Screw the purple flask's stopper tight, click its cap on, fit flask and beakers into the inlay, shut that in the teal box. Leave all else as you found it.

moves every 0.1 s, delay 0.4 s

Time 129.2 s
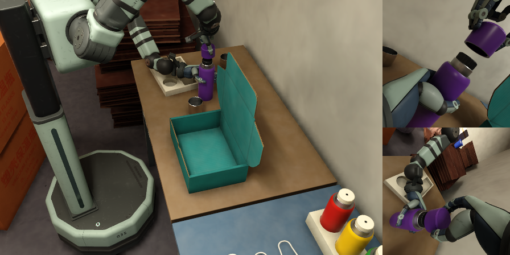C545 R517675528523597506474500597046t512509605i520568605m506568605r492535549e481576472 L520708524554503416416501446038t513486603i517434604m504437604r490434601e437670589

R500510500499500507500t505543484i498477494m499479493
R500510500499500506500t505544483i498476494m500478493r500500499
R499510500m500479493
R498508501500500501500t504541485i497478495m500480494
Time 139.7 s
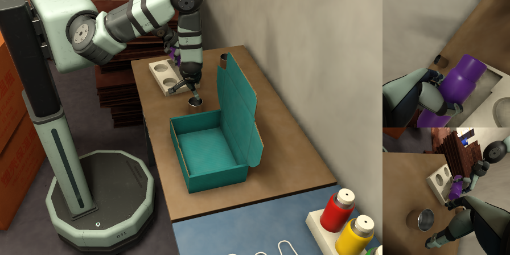C545 R505709506530595507474501597079t512493604i520585606m506585605r492534555e499598462 L493716563498600505407500463056t512495604i518426605m503427605r490427602e448611581

R499511500 L498506500t500477498i500513500m500508499r500503499
R500509500t500504500i500497500m500496500 L499506501t500475497
R500507500t500506500i500494500m500494500 L499507500m500509499r500504500
Rt500506500i500491500 L499507500t501473496i500515499
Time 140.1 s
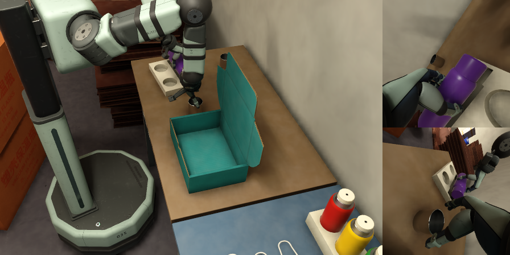C545 R505719507529595507474501597076t513495604i520584606m506583605r492534555e503607464 L492719561497600507406499466056t513495604i518426605m503426606r490427602e450613579

Rt500506500i500491500m500495500 L499505500t501472496r500505500
R499499501t500505500i500497500m500495500 Lr500504500
R499500500t500502500i500501500m500499500
Rt500514499i500495499m500494499r500500499 Lt501473496
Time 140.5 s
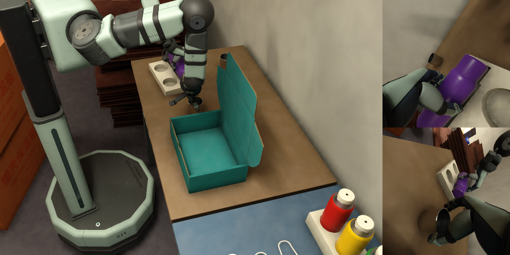C545 R505722506530595507474501597063t513502604i520578606m506577605r492534555e504610464 L492723561497600507406499466056t512495605i518426606m503427606r490427602e450616579

Rt502528495i499487498m499487497r500500498
Rt503537490i499481497m499481495 Lt501475496i499513499
R499495501t502528494i499486499m500486497r500500498 Lt501475497
R499487501t501519497i499491500m500491499r500500498 Lt501476497m501508498
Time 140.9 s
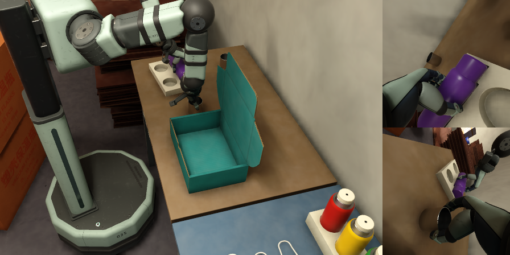C545 R505723506530595507474501597054t513507604i520573606m506573605r492534555e505610464 L492724561497600507406499465056t512495605i518427606m503427606r490427602e451617579

R498480500t501512499i499494500m500494500r500500498 Lt500478498i500512500r500503500
R498478500t500508499i500496500m500496500r500500498 L498499500t500479498i500511500m501507499
R498482500t500505500i500497500m500497500r500500498 Lt500480498i500510500
Rt500503500i500498500m501498500r500500498 Lt500479498i500511499m500507499
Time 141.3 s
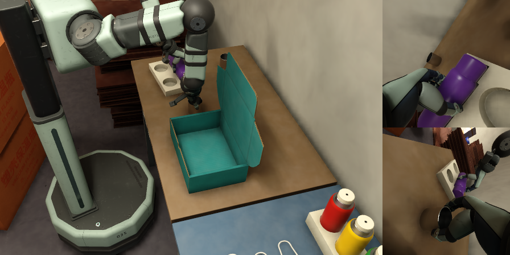C545 R505722507530595507474501597048t513510604i520571605m505571605r492534553e504608464 L492724561497600507406499466056t513495605i517427605m503427606r490427602e451617579

Rt500502500i500499500m501499500r500501498 Lt500477497i500512499
Rt500502500r500501499 Li500513499m500508499
Rt500503500r500501501 Li500512500
R499499500t500506500i499498500m500497500 Lt500479498i500511500m500507499
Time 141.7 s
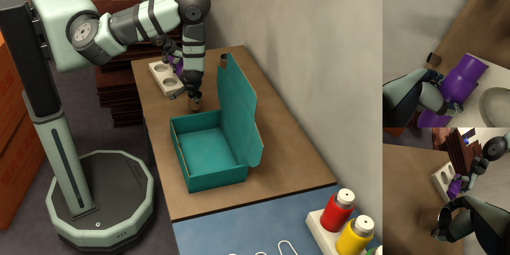C545 R505714507530595507474500597051t513509604i520572605m505572605r492534550e501601463 L492724561497600507406499465056t513495604i518426606m504427605r490427602e451617579

Rt501508499i499496500m500496499r499500500
Rt501509499r500500498 L498498501t499481498i500511500
Rt500510499i500494500m500494499
Rt500507500i500496500m500495500r500501498 Lt500480498
Rt500505500m500496500 Lt500479498
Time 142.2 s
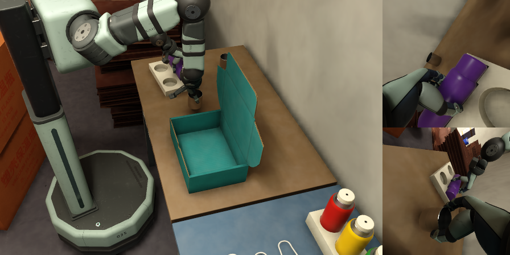C545 R505714507530595507474501597051t513508605i520572605m506572605r492535550e501601463 L492724561497600507406499465056t513495604i518426605m504427605r490427602e451617579

Rt500504500i499498500m500497500r500500501
Rt500503500m500498500r500499503 L499499501t500484499i500509500m500505499r500502500
Ri500499500 Lt500495500i500503500m500502500r500501500
Rr500499503 Lt500501500i500499500m500499500r500499500
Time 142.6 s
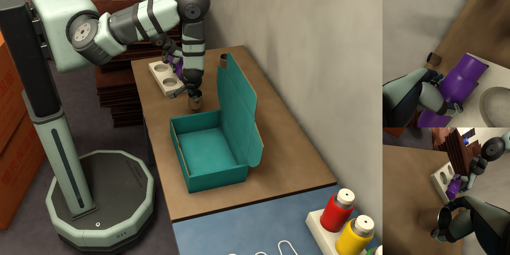C545 R505714507530595507474501597050t513509604i520571605m506572605r492536548e501601463 L492724562497600507406499466056t513495604i518426606m504427605r490427602e451617579

Rt500506500i500497500 L498499500
Rt500507500m500496499r500500501 Li500499500m500499500r500499500
Ri499496500r500500499 Lt500501500i500499500m500499500r500498500
Rr500501498 Lt500503500i500497500m500497500r500496500
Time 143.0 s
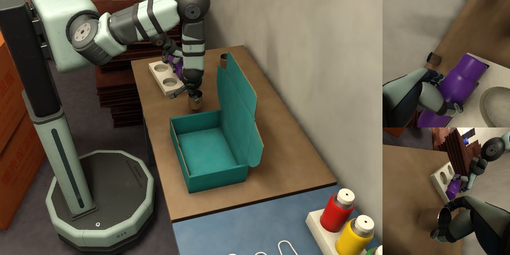C545 R505714507530595507474501597051t513508604i520571605m506572605r491535550e501601463 L492724562497600507406499465057t513496604i518426606m504426605r490427602e451617579

Ri499497500m500497500 Lt500507500i500493500m500494500r500493500
Li500493500m500494500r500493500
Li500496500
Ri500497500 Lt500501500i499500500
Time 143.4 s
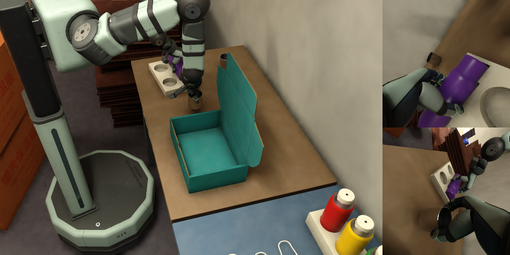C545 R505714507530595507474501597051t513508605i520571605m506571605r492535551e501601463 L492724562497600507406499465061t513497604i518424605m504424605r489425602e451617579

hold
L499498500t500499500
L499489500
L499478500
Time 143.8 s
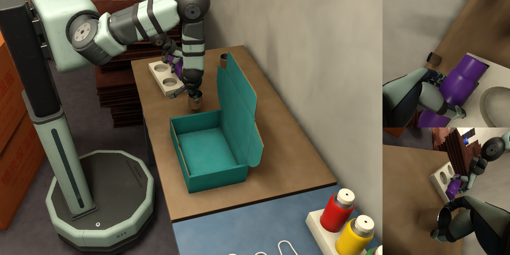C545 R505714507530595507474501597051t513508605i520571605m506572605r492535550e501601463 L492724562497600507406499466074t513504604i518418606m503418605r489418602e451617579

L498473500e493481505
R496498503500499499500 L499473500t500502500i500498500m500498500r500498500e492482505
R485498518500497500500 L502472501501501500500t500504500i500497500m500496500r500497500e492482504
R474497535500496500500 L507472503503504500500m500497500e492481502
R467496544500495500500 L521473508507512499500e492482501
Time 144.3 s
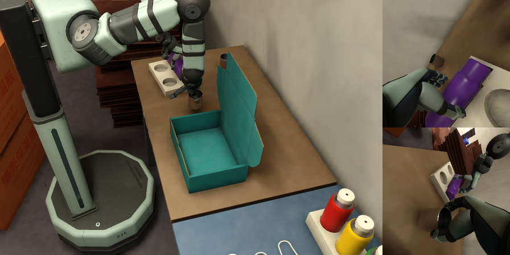C545 R505714506530595507474501597051t513508605i520571605m506572605r492535550e501601463 L492717562497600507406499466072t513503604i517418606m503418605r489418602e449611580

R465496546500495500500 L534475512510519499500
R466496545500495500500 L541481514513522499500
R467496544501495500500 L543488514513522499500
R467496544501495500500 L544495515513523499500
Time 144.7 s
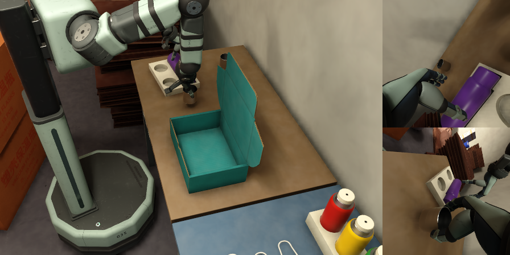C545 R497713518530595509469501595051t513508605i520571605m506572605r492535550e501601474 L496706563498599512404502473080t513507604i517415606m503415605r489415603e445603581

R468496542500495500500 L545498516514523499500
R479497526500497500500 L543503515513523499500
R492498509 L541506514513523499500
L540515513513523499500
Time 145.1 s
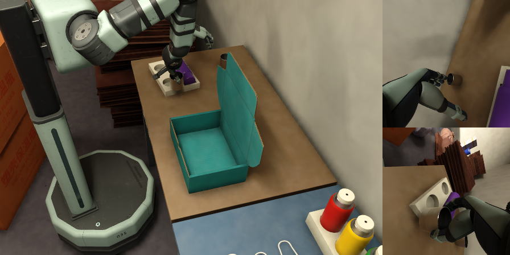C545 R484712537529595511462500593051t513508605i520571605m506572605r492535550e495600492 L515700570506595530400505506080t513507604i517415606m503415605r489415603e445602579

L537521511513521499500
L522516508508514499500
L507505503
hold
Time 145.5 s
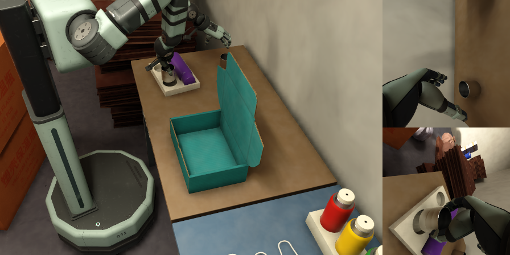C545 R479711544529595512460500592051t513508605i520571605m506572605r492535550e491599499 L534703576520588543408502539080t513507604i517415606m503415605r489415603e450613577

hold
hold
R499500500
R500502500 L498507501
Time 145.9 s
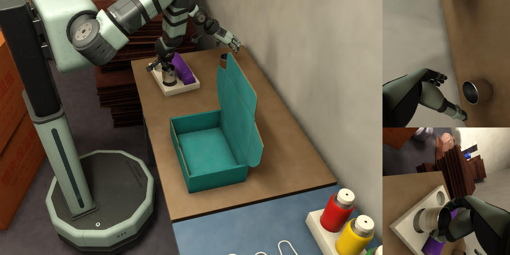C545 R479711544528595512460500592051t513508605i520571605m506572605r492535550e491599499 L540708578526585546413500550080t513507604i517415606m503415605r489415603e452620576

R500506501 L497520503
R501508501 L497528504
R501508500 L498527503
R500506500 L500521503t500496500i500501500m500503500r500502500
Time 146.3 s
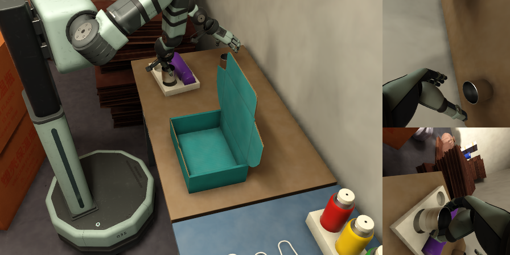C545 R479712544528595512460500592051t513508605i520571605m506572605r492535550e492600499 L540709578526585546413500550080t513507604i517415606m503415605r489415603e452621576

R499505500 L500516502t500495500i500503500m500504500r500504500
R498504500 L500512501t500495500m500504500
R499504500 L500509501t500496500i500503500m500505500r500504500
R499506500t501506500 L499507501t500494500i500506500m500507500r500506500
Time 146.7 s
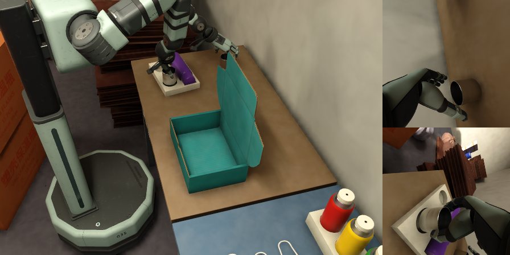C545 R480715544528595512460500592051t513508605i520571605m506572605r492535550e493603499 L540720580526585546413500550078t513506605i517415606m503415605r489415603e453630576

R499510499 L499503501i500509500r500509500
R499512499 Lt500495500i500509500m500505500r500504500
R499512500 L499499500t500495500i500503500m500505500r500504500
R499509500t501508499 Li500503500r500503500
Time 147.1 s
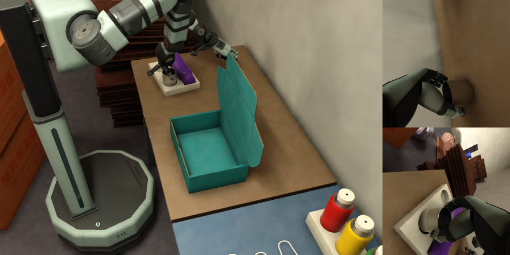C545 R479717545528595512460500592051t513508605i520571605m506572605r492535550e494605500 L540724581526585546413500550066t513500605i517420606m503422605r489421602e453635576

R499504500m500496499r500500499 Lt500490500i500504500
L499500500t501473496i500514499m500507499r500505500
Rt501506500m500497500 Lt503460489i500522496m500512497
Rt500504500i500498500m500498500r500500501 L499495500t503467492i500520497m500511498
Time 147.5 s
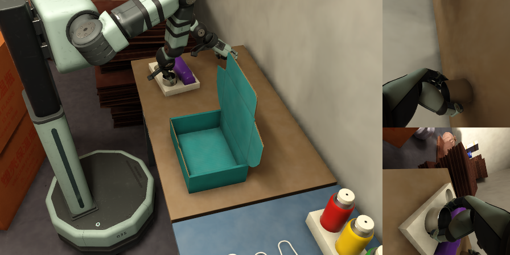C545 R479722545529595512460500592051t513508605i520571605m506571605r492535550e495610501 L540725581526585546413500550054t513494605i517428606m504428605r490427602e453636576

Rm500499500r500499502 L498487500t502474494i499517497m500510498r500504499
Rt500503500i500499500 L499480500t501482497i499512499m500507499r500503499
Rr500499502 L498477500t500488498i499509499m500506499
Rt500502500m500499500r500500502 L498482500t500491499i500507500m501504500r500501500
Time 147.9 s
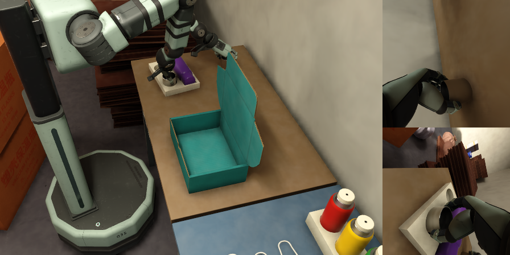C545 R479722545529595512460500592051t513508604i520571605m505571605r492535549e495611501 L540724581526585546413500550048t513489605i518429606m503429605r489431603e453636575

Rr500500502 Lt500493500i500505500m501503500
Rt501503500 L499497500t500494500i500504500r500499500
Rt501505500i500498500m500498500 Lt500495500i500503500m500502500
Rr500500499 Lt500496500i500502500r500501500
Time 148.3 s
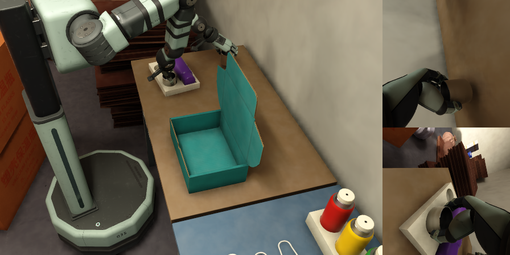C545 R479722544529595512460500592051t512508604i520571605m505572605r492534551e495611501 L540717581526585546413500550050t513491604i517429605m503429605r489432602e453628576

Lt500497500r500501500
Rt501503500
Rt500501500i500499500m500499500r500500501 Lt500494500i499503500
Rt500499500i500501500m500501500 Lt501490500i499505500m500503500r500501500
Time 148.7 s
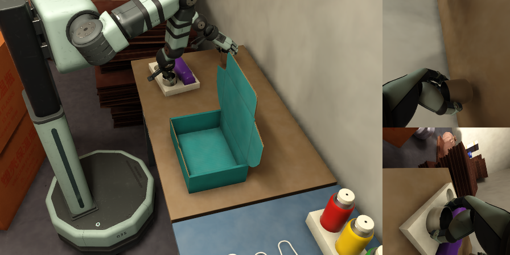C545 R479723544528595512460500592051t512508604i520571605m505572605r492534552e495611501 L540716581526585546413500550051t513493605i518429605m504429605r489432602e453628576

Lt501489499
Rt500499500i500501500m500501500 Lm500504499
Rt500499500i500502500m500502500 Lt500492499
Rt500497500i500503500m500503500 Lt499494500i500504500m500503500
Rt500493500i500507500m500506500r500500501 Lt499495500i500503500m500502500
Rt500493500 Lt499496500
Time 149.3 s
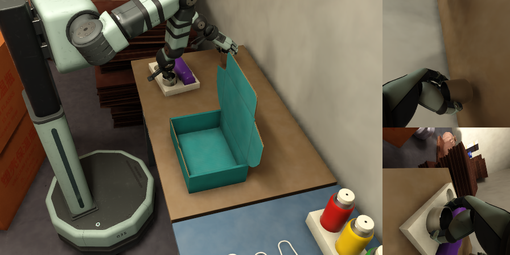C545 R479723544528595512460500592053t512507604i520572605m505573605r492534553e495611501 L540716581526585546413500550050t513492605i517429606m503429606r489432602e453628576

Rm500504500r500499502 Li500502500
Ri500501500 Lt500494500i500503500
Lt500493500i500504500
Rr500500501 Lt500492500
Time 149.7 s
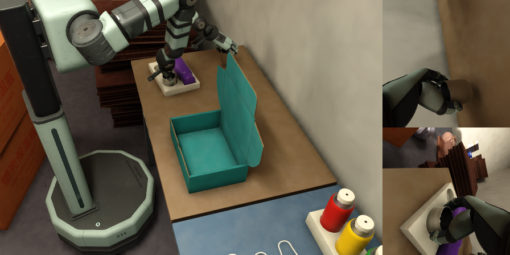C545 R479723544528595512460500592062t512502604i520578605m505577605r492534553e495611501 L540716581526585546413500550051t513493605i517429606m503429606r489432602e453628576

Lt500493500
R499498500
R498488499 Lt500494500
R497477499
R497471499
R498471498500501501500t501499500i500501500m500501500 Lt500492499
R500476499501507504500t501495500i500505500m500505500 Lt500490499i499505499m501503499
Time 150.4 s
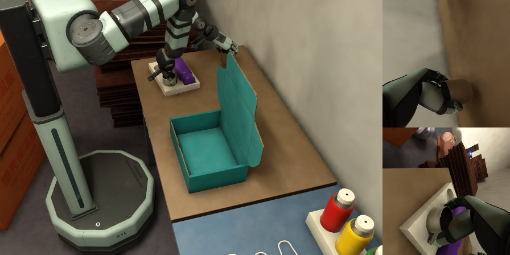C545 R479722544528595512460500592068t512499604i520580605m505580605r492534556e495609501 L540716581526585546413500550051t513492605i518429606m503429606r489432602e453628576

R502483500501514508500t500492499m500508500
R504490501502520511500t500492499i500507499m500508500 Lt499492500
R504494501502523514500i500505499 Lt499494500i500503500m500502500
R504495501503525515500m500503500 Lt499496500
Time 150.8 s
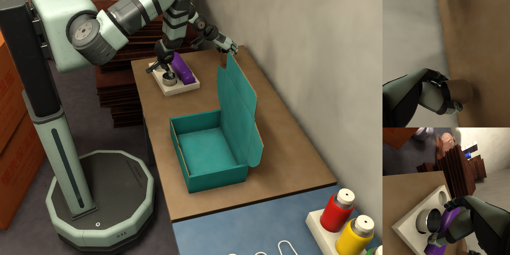C545 R479711544528595512461500592069t512498604i520581605m505580605r492534556e491598497 L540716581526585546413500550051t513492605i518429606m503429606r489432602e453628576

R504495500503525515500 L496497499t500496500i500502500e499500504
R504496500503525515500 L481486497500503500500t500497500i500502500m500501500
R504497500502525514500 L464475495500506500500
R504496501502525514500 L454471493500507499500t500496500m500502500
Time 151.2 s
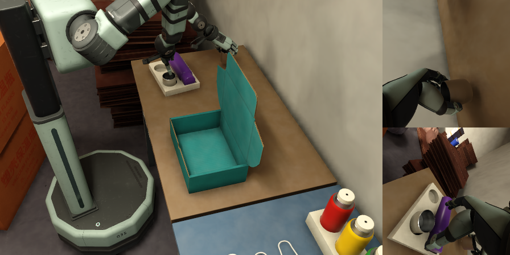C545 R480707544514599508491493599081t512490603i520589604m505589605r492534556e492596494 L540716581526585546413500550051t512493605i517429605m504429605r489432602e453628576

R504496501503526515500 L450476492500507500500t500493500i500503500
R505496500503525515500 L449483492500507501500t500492499i500504500
R505497499503525515500 L447489492500508501500e481471515
R505497500503525515500 L446495492500508500500t500494500e482479516
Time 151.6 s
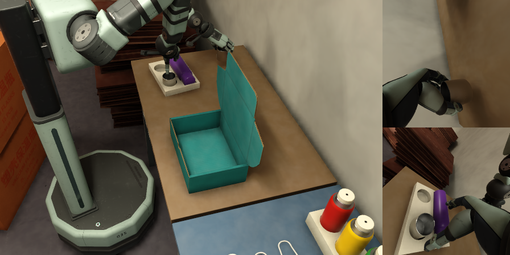C545 R482706544496599510529491595081t513489603i520589604m505590606r492534556e492595492 L531710579529585544416500555051t513493605i518429605m504429605r489432602e448612581

R504498500502526515500 L445498492500508500500t500496500i499503500e483483515
R504497500502526515500 L445501491500508500500t500497500i500502500e485490515
R504497499503526515500 L446504491500508501500i500501500e487496518
R504497499503525515500 L447509491500508501500t500497500m500501500
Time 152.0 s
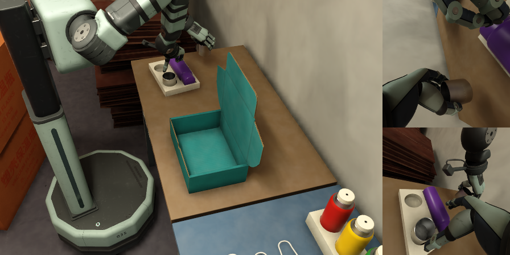C545 R484704545480596519562497578081t513489603i520589604m505590606r492534556e492594492 L510703576534585541423500563051t513492604i518429605m504429605r489432602e441599587

R504497499503525515500 L448513492500508500500
R504497499502525514500 L451521492500507500500t500498500
R503498499502525515500 L457525493500507501500
R503497500503526515500 L473518496
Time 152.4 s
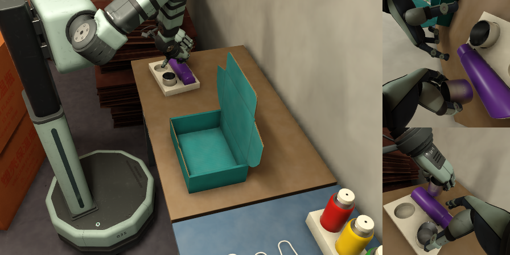C545 R485703545469589532586512550081t513489603i520589604m505590606r492534556e491593492 L487704572538585537431500572051t513493604i518429605m504429605r489432602e435596594

R504497499503526515500 L490507498501502500500t500496500
R504497498503526515500 L498500499
R504497497503525515500 Lt501495500
R503497499503525515500 Lt501496500
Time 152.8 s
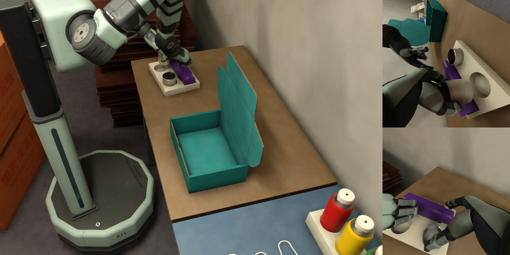C545 R487702545465581547594530517081t513489603i520589604m505590606r492534556e489591493 L468712570541585532438500578052t513493604i518429605m504429606r489433602e433608606

R502497500503525515500
R502498499502525514500 Lt500497500
R502497499502526515500 Lt499497500
R503497499503526515500
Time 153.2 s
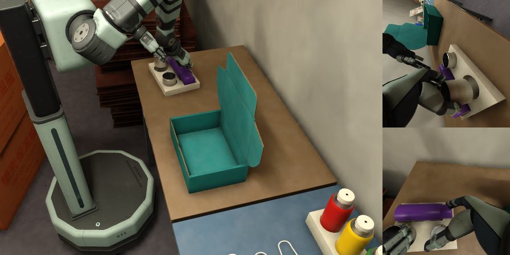C545 R489700545470572563586550485081t513489603i520589604m505590606r492534556e489590492 L468713569542585533439500579051t513493604i518429605m504429606r489433602e432608606

R503497499503524514500
R501498499502515509500
Lt500496500
hold
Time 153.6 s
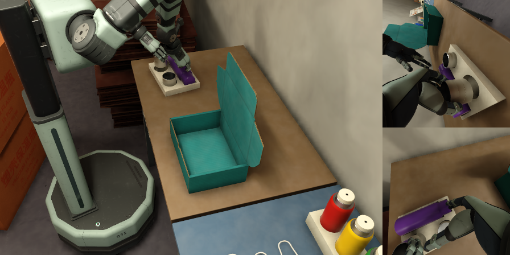C545 R491699546481564575562567459081t513489603i520589604m505590606r492534556e489590491 L468713570542585533439500579052t513493604i518429605m504429606r489433602e432608606

hold
hold
hold
R499500498 L500500498
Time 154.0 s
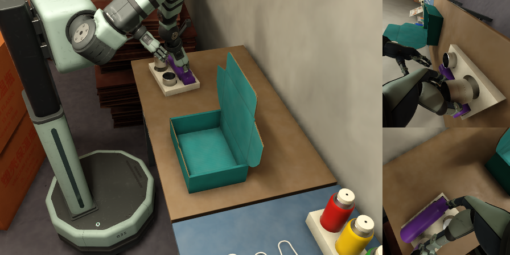C545 R492699546488560579546574451081t513489603i520589604m505590606r492534556e490590489 L468713570542585533439500579052t513493604i518429605m504429606r489433602e432608606

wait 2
L499500499
hold
L499500499
L498503498
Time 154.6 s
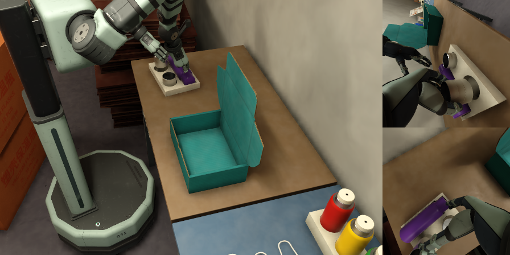C545 R491699545488560579547573451081t513489603i520589604m505590606r492534556e490590489 L468713569542585533439500579052t513493604i518429605m504429606r489433602e433608606

L496507496
L496508496
L498507498
L499506500
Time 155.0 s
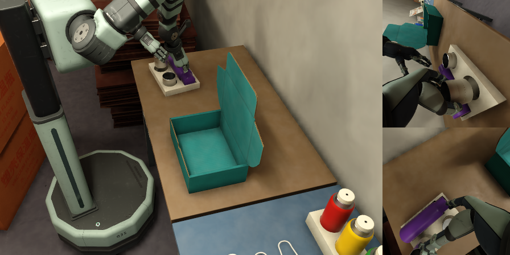C545 R491699545488560579547573451081t513489603i520589604m505590606r492534556e490590489 L468713569542585533439500579052t513493604i518429605m504429606r489433602e433609606

L499506500
L499508499
L499511499
L500512499
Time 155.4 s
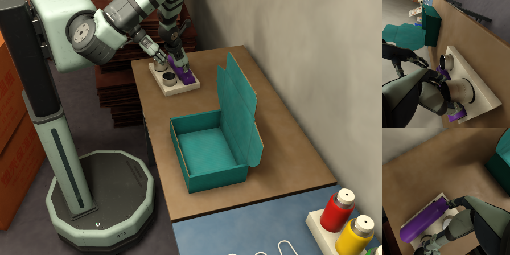C545 R491699545488560579547573451081t513489603i520589604m505590606r492534556e490590489 L467716568541585533439500579052t513493604i518429605m504429606r489433602e434614607

L499512499
L499507499
hold
hold
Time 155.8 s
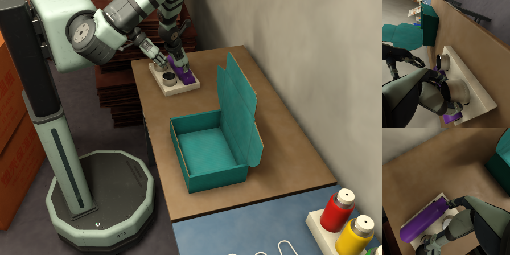C545 R491699545488560579547573451081t513489603i520589604m505590606r492534556e490590489 L467721568541585533438500579052t513493604i518429605m504429606r489433602e435619607

Lt500498500i500501500
Lt501500500i501500500m500501500
Lt500501500i500499500m500499500r500499500
Lt500501500
Lt500501500i500498500m500498500r500498500
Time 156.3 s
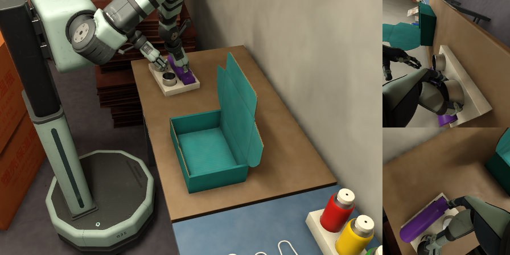C545 R491699545488560579547573451081t513489603i520589604m505590606r492534556e490590489 L467723568541585533438500579054t513494604i518428605m503428606r489431602e435621607

Lt500502500i500498500m500498500r500498500
Lt500505500i500495500m500495500r500495500
Lt500507500i500493500m500493500r500489500
Lt500505500
hold
Lr501498500
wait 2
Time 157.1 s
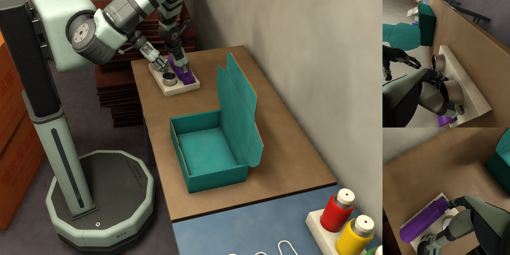C545 R491699545488560579547573451081t513489603i520589604m505590606r492534556e490590489 L467723568542585533439500579067t512500604i518421605m503422606r489422602e435621607

hold
L498493499
L497483498
L496474497
L496471497
L498474498498497500500t500503500i500497500m500497500r500497500
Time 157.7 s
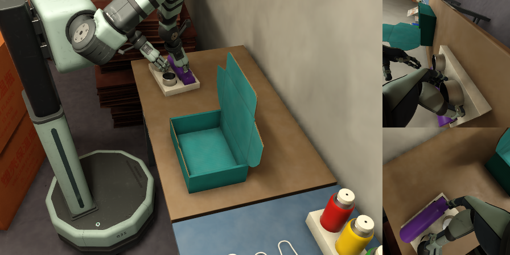C545 R491699546488560579547573451081t513489603i520589604m505590606r492534556e490590489 L467722568542585533439500579068t512501604i518420605m503421606r490420602e435620607

L501480501494492501500t500506500i500494500m500493500r500494500
L503486502490486503500t500509499i500491499m500490500r500491500
L504491503487481504500
L503493502485478504500
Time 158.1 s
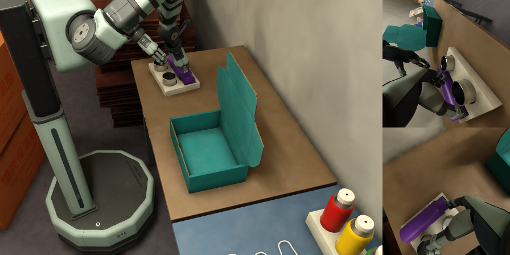C545 R491699545488560579547573451081t513489603i520589604m505590606r492534556e490590489 L466711567541585532437501578070t512502604i518420605m503420606r490419602e433608606

L503494503485477504500
L503495503484476504500
L504495503484476504500
L504495504484476504500
